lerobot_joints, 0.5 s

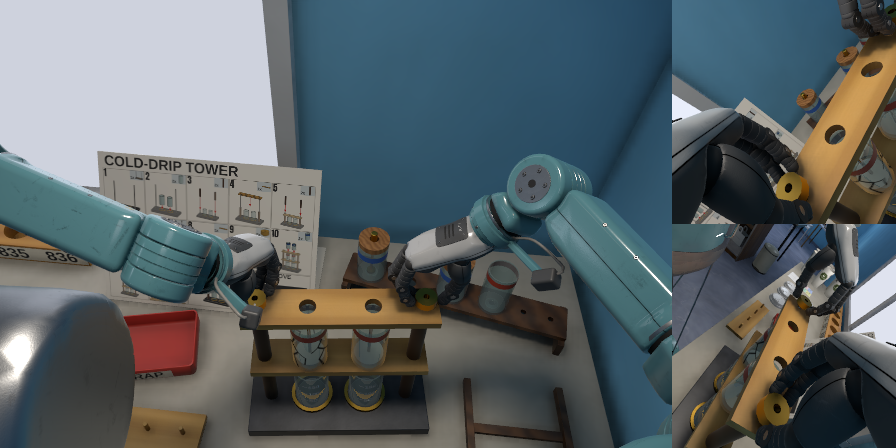R joints 115 67 -105 96 131 -75 -66, 442 -295 308, 0 0 -100, 1 100 0, 28, tips 15 25 125, 24 68 125, 7 68 125. L joints 116 7 -97 112 69 -79 95, 407 -69 309, 0 0 -100, -97 26 0, 27, tips 15 -25 125, 24 -68 125, 6 -67 125. Torso joints 332. Base. Camera 15 -220 894, 68 8 -73, 12 -99 1
{"right_j1.pos": 115.1, "right_j2.pos": 66.7, "right_j3.pos": -105.0, "right_j4.pos": 95.8, "right_j5.pos": 131.0, "right_j6.pos": -74.7, "right_j7.pos": -65.5, "right_grip.pos": 29, "right_thumb_x.pos": 14.6, "right_thumb_y.pos": 24.8, "right_thumb_z.pos": 124.6, "right_index_x.pos": 24.0, "right_index_y.pos": 68.1, "right_index_z.pos": 125.2, "right_middle_x.pos": 6.7, "right_middle_y.pos": 67.8, "right_middle_z.pos": 124.8, "left_j1.pos": 116.4, "left_j2.pos": 6.7, "left_j3.pos": -97.2, "left_j4.pos": 112.4, "left_j5.pos": 69.4, "left_j6.pos": -79.0, "left_j7.pos": 95.2, "left_grip.pos": 28, "left_thumb_x.pos": 14.9, "left_thumb_y.pos": -25.3, "left_thumb_z.pos": 124.8, "left_index_x.pos": 23.8, "left_index_y.pos": -68.0, "left_index_z.pos": 125.1, "left_middle_x.pos": 6.1, "left_middle_y.pos": -67.3, "left_middle_z.pos": 125.1, "t1.pos": 331.7, "forward.pos": 0.0, "left.pos": 0.0, "turn_left.pos": 0.0}

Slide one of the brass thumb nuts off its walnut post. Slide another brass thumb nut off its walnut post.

{"right_j1.pos": 115.5, "right_j2.pos": 67.4, "right_j3.pos": -105.0, "right_j4.pos": 97.5, "right_j5.pos": 130.2, "right_j6.pos": -73.6, "right_j7.pos": -63.3, "right_grip.pos": 35, "right_thumb_x.pos": 14.7, "right_thumb_y.pos": 22.1, "right_thumb_z.pos": 124.6, "right_index_x.pos": 24.0, "right_index_y.pos": 70.1, "right_index_z.pos": 125.2, "right_middle_x.pos": 6.7, "right_middle_y.pos": 69.5, "right_middle_z.pos": 124.8, "left_j1.pos": 116.4, "left_j2.pos": 7.2, "left_j3.pos": -97.1, "left_j4.pos": 112.6, "left_j5.pos": 69.3, "left_j6.pos": -78.8, "left_j7.pos": 94.5, "left_grip.pos": 34, "left_thumb_x.pos": 15.3, "left_thumb_y.pos": -22.2, "left_thumb_z.pos": 124.5, "left_index_x.pos": 23.9, "left_index_y.pos": -70.1, "left_index_z.pos": 125.1, "left_middle_x.pos": 6.1, "left_middle_y.pos": -70.1, "left_middle_z.pos": 124.4, "t1.pos": 331.7, "forward.pos": 0.0, "left.pos": 0.0, "turn_left.pos": 0.0}
